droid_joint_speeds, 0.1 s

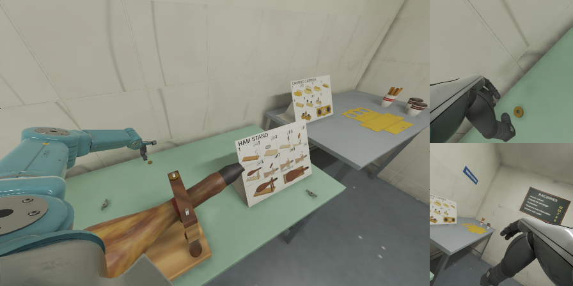R joints 40 19 17 123 18 -86 19, 566 -379 385, 63 11 -77, 74 -37 56, 90, tips 15 -6 124, 21 99 125, 4 99 125. L joints 65 76 -90 59 61 -35 66, 440 711 58, 0 0 -100, -55 -84 0, 23, tips 16 -20 106, 17 -74 107, 6 -44 74. Torso joints 306. Base. Head 33 37. Camera 141 48 615, 66 44 -61, 55 -83 0

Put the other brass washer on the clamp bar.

[0.00, 0.00, 0.00, 0.00, 0.00, 0.00, 0.00, 0.06, 0.000, 0.000, 0.000, 0.000, 0.000, 0.000, 0.000, 0.000, 0.000, 0.00, 0.00, 0.00, 0.00, 0.00, 0.00, 0.00, 0.76, 0.000, 0.000, 0.000, 0.000, 0.000, 0.000, 0.000, 0.000, 0.000, 0.000, 0.000, 0.000, 0.00, 0.00, 0.00]
